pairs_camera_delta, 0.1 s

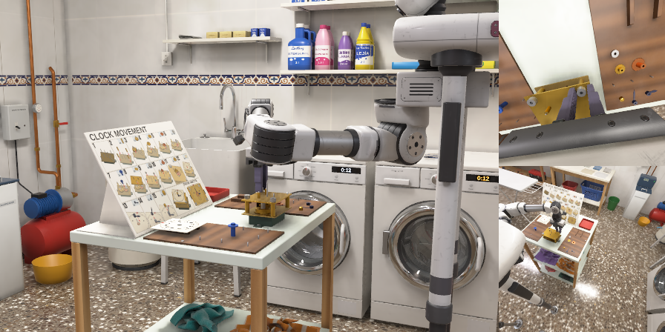R 34 61 1652, 1 99 16, 42 -15 89, 21. Base. Camera 403, 0 -99 -16

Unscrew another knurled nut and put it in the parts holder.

rotation rx=+0.1 ry=+18.3 rz=+2.9 grip=-21 | base forward=+0 left=+0 turn_left=+0.0
